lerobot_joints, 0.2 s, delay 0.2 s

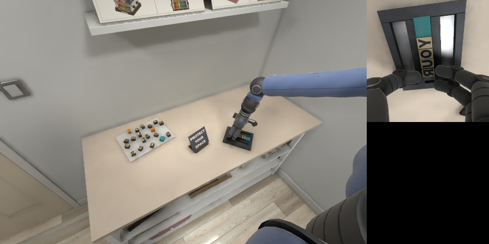R joints 90 69 -116 99 -56 -2 -9, 681 -550 30, 10 10 -99, -62 79 2, 24, tips 0 -24 159, 15 23 160, -15 22 160. Torso joints 792. Camera 133 -36 811, 67 -23 -70, -32 -95 0
{"j1.pos": 89.8, "j2.pos": 69.2, "j3.pos": -116.4, "j4.pos": 99.3, "j5.pos": -56.3, "j6.pos": -2.4, "j7.pos": -9.3, "grip.pos": 16, "thumb_x.pos": 0.0, "thumb_y.pos": -24.4, "thumb_z.pos": 158.8, "index_x.pos": 15.2, "index_y.pos": 22.6, "index_z.pos": 160.2, "middle_x.pos": -15.2, "middle_y.pos": 21.8, "middle_z.pos": 159.8, "t1.pos": 792.4}

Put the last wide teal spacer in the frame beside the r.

{"j1.pos": 91.1, "j2.pos": 69.9, "j3.pos": -115.5, "j4.pos": 100.4, "j5.pos": -58.3, "j6.pos": -2.2, "j7.pos": -8.8, "grip.pos": 16, "thumb_x.pos": 0.0, "thumb_y.pos": -23.8, "thumb_z.pos": 158.7, "index_x.pos": 15.2, "index_y.pos": 22.6, "index_z.pos": 159.9, "middle_x.pos": -15.2, "middle_y.pos": 21.6, "middle_z.pos": 159.9, "t1.pos": 792.5}
